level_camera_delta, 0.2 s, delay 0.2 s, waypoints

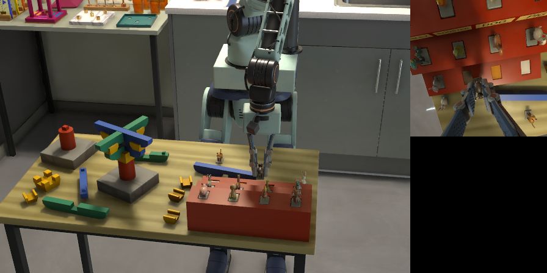R 124 842 1319, -1 100 0, -100 -1 10, 16. Base. Camera 927, -1 49 87, 100 3 0

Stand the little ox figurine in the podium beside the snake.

R525515483499509500485 B500500500
